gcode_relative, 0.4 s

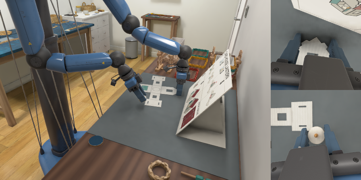R 470 9 61, 51 20 -84, 37 -93 0, 36. L 602 236 12, 0 0 -100, 22 -98 0, 64. Base. Camera 755 -755 568, -34 80 -50, 92 40 2

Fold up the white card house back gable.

T1 G91 G1 X3.7 Y86.7 Z-5.2 A-0.1 B0.1 C5.7 S34.1
T2 G91 G1 X0.0 Y0.0 Z0.0 A0.0 B-0.1 C0.0 S57.8
